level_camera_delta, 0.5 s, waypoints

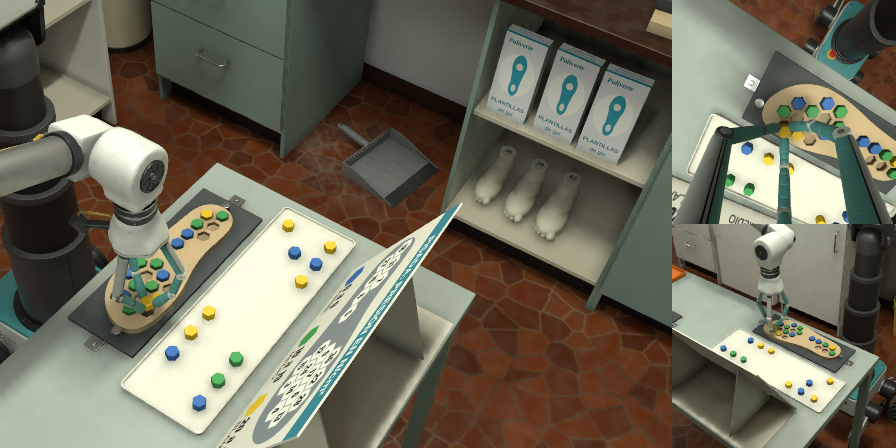R -196 1098 820, 0 100 0, 51 0 86, 15, tips 0 -12 199, 13 7 199, -12 8 199. Camera 1143, 7 74 67, 100 -9 0

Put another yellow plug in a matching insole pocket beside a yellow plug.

R500512498500502500485t500507498i491495497m508495497
